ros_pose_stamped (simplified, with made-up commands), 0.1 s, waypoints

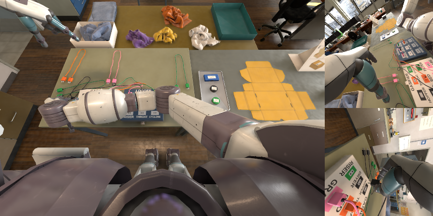R 366 523 135, 70 1 -71, 3 100 5, 9, tips 23 37 153, 23 77 155, 9 56 79. L 560 469 347, 0 0 -100, -26 97 0, 85, tips 22 14 152, 22 -129 153, 8 -54 93. Base. Head 0 69. Camera 91 1 697, 36 0 -93, 0 -100 0
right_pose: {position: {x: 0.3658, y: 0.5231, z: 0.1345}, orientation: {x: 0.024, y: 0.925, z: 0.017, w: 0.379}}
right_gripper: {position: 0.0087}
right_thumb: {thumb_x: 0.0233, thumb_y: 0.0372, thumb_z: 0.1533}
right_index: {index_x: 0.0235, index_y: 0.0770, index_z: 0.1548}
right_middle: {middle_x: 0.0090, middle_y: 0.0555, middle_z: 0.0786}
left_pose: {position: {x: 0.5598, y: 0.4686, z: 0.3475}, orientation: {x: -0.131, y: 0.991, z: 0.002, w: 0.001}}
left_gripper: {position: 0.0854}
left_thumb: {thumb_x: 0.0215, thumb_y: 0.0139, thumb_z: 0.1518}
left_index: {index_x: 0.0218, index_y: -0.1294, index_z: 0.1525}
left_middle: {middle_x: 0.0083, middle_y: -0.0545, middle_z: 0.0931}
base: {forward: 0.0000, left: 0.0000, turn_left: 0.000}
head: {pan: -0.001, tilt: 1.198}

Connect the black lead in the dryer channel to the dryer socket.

right_pose: {position: {x: 0.3608, y: 0.5229, z: 0.1032}, orientation: {x: 0.027, y: 0.908, z: 0.022, w: 0.418}}
right_gripper: {position: 0.0000}
right_thumb: {thumb_x: 0.0244, thumb_y: 0.0519, thumb_z: 0.1494}
right_index: {index_x: 0.0256, index_y: 0.0633, index_z: 0.1508}
right_middle: {middle_x: 0.0090, middle_y: 0.0556, middle_z: 0.0786}
left_pose: {position: {x: 0.5604, y: 0.4672, z: 0.3482}, orientation: {x: -0.131, y: 0.991, z: 0.002, w: 0.001}}
left_gripper: {position: 0.0853}
left_thumb: {thumb_x: 0.0215, thumb_y: 0.0136, thumb_z: 0.1519}
left_index: {index_x: 0.0226, index_y: -0.1295, index_z: 0.1525}
left_middle: {middle_x: 0.0084, middle_y: -0.0539, middle_z: 0.0935}
base: {forward: 0.0002, left: -0.0005, turn_left: 0.000}
head: {pan: -0.002, tilt: 1.192}
